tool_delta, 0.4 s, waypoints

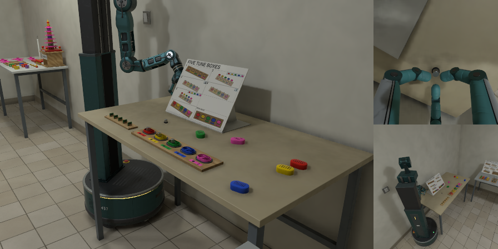R -36 465 1831, 0 100 0, -69 0 72, 22, tips 0 -19 136, 16 9 137, -17 10 136. Base. Camera 495, 0 32 95, 100 0 0

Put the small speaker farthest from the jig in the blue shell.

R500500518501499500501t500499500i500501500m500500500 B500500500
